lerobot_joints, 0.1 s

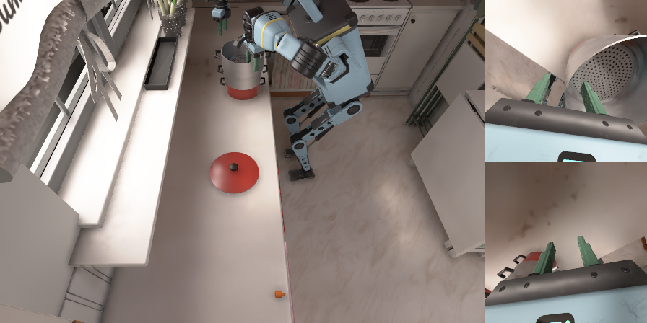R joints 151 32 -105 88 -65 93 -99, 541 -172 193, 1 1 -100, -47 -88 -1, 44. L joints -14 140 71 111 126 -88 -95, 424 172 218, -1 -3 -100, 34 -94 2, 60. Torso joints 358. Base. Camera 574 1244 971, -6 -58 -81, -100 10 0
{"right_j1.pos": 150.9, "right_j2.pos": 31.8, "right_j3.pos": -104.7, "right_j4.pos": 87.5, "right_j5.pos": -64.6, "right_j6.pos": 92.6, "right_j7.pos": -98.8, "right_grip.pos": 40, "left_j1.pos": -14.4, "left_j2.pos": 139.9, "left_j3.pos": 70.5, "left_j4.pos": 110.9, "left_j5.pos": 126.3, "left_j6.pos": -88.2, "left_j7.pos": -95.3, "left_grip.pos": 55, "t1.pos": 357.8, "forward.pos": 0.0, "left.pos": 0.0, "turn_left.pos": 0.0}

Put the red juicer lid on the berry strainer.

{"right_j1.pos": 150.9, "right_j2.pos": 31.8, "right_j3.pos": -104.7, "right_j4.pos": 87.5, "right_j5.pos": -64.6, "right_j6.pos": 92.6, "right_j7.pos": -98.7, "right_grip.pos": 40, "left_j1.pos": -11.2, "left_j2.pos": 139.5, "left_j3.pos": 71.1, "left_j4.pos": 108.2, "left_j5.pos": 127.5, "left_j6.pos": -92.3, "left_j7.pos": -96.6, "left_grip.pos": 55, "t1.pos": 357.9, "forward.pos": 0.0, "left.pos": -0.1, "turn_left.pos": 0.0}
